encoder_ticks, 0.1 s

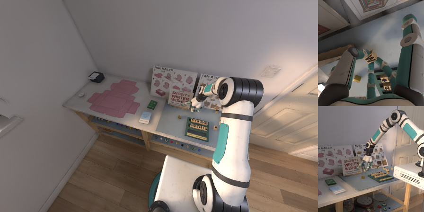R joints -6 45 92 9 37 161, 665 86 53, 10 10 -99, -95 -30 -12, 21, tips 0 -19 147, 100 -32 139, 10 15 147, -11 15 147, -99 -32 139. Torso joints 688. Base. Camera 16 210 828, 59 19 -78, 30 -95 0
1981,2565,3094,2147,2467,3883,21,0,-19,147,100,-32,139,10,15,147,-11,15,147,-99,-32,139,688,0,0,2048

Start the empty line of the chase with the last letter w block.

1983,2512,3152,2132,2474,3860,6,0,-13,144,95,-31,142,9,10,145,-9,11,145,-95,-31,142,688,0,0,2048
